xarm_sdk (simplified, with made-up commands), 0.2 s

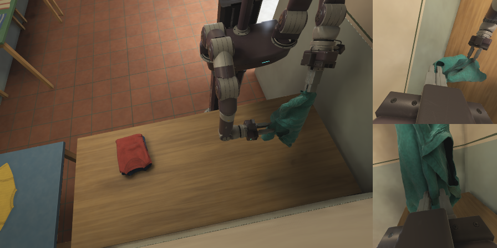R 469 12 1152, 9 100 3, 100 -9 -1, 22. L 474 52 1473, 65 -21 -73, -76 -9 -65, 5. Base. Camera 813 -404 2073, -44 1 -90, 18 98 -7
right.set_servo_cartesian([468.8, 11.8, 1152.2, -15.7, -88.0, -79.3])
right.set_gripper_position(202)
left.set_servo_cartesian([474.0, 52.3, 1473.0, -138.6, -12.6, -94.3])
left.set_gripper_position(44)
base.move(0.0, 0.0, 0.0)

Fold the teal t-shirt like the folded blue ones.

right.set_servo_cartesian([468.7, 11.8, 1152.2, -15.9, -88.0, -79.0])
left.set_servo_cartesian([473.8, 52.2, 1473.2, -138.6, -12.6, -94.3])
left.set_gripper_position(39)
base.move(0.0, 0.1, 0.0)
